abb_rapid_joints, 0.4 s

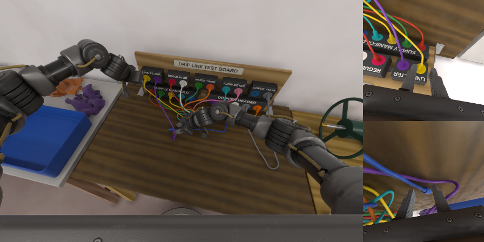R joints 52 15 -76 69 -41 -12 49, 573 20 27, 21 61 -76, -95 32 0, 37. L joints 75 31 -77 80 -59 -32 112, 720 211 219, 58 -12 -80, 21 98 0, 28. Torso joints 857. Base. Head 0 54. Camera 123 -1 723, 58 0 -81, 0 -100 0
T_ROB_R: MoveAbsJ [51.7,15.1,-76.0,69.4,-40.8,-11.8,49.1], vmax, fine, tool0;
T_ROB_R: g_MoveTo 36.8;
T_ROB_L: MoveAbsJ [75.3,30.9,-76.7,80.0,-59.0,-31.9,112.2], vmax, fine, tool0;
T_ROB_L: g_MoveTo 27.8;
Set_torso [857.0];
Set_base [0.0,0.0,0.0];
Set_head [-0.1,54.3];

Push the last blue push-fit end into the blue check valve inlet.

T_ROB_R: MoveAbsJ [51.6,12.2,-76.4,65.9,-39.9,-11.7,48.2], vmax, fine, tool0;
Set_base [0.1,0.0,0.0];
